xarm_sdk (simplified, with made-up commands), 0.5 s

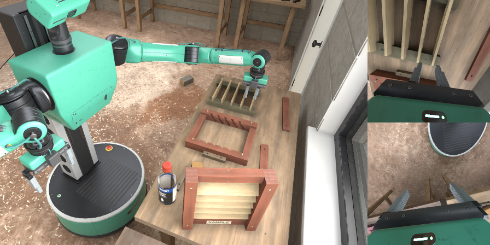R 313 -338 205, 0 0 -100, 0 100 0, 110. L 685 525 105, -1 0 -100, 98 18 -1, 35. Base. Camera 866 -566 859, -34 66 -67, 87 48 4
right.set_servo_cartesian([312.6, -338.5, 204.7, -179.9, -0.1, 180.0])
right.set_gripper_position(850)
left.set_servo_cartesian([684.9, 525.0, 104.6, -179.7, 0.0, 100.6])
left.set_gripper_position(271)
base.move(0.0, 0.0, 0.0)

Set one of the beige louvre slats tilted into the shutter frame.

right.set_servo_cartesian([312.6, -338.4, 204.8, -180.0, -0.2, 180.0])
left.set_servo_cartesian([690.3, 602.5, 104.2, -179.9, -0.1, 97.8])
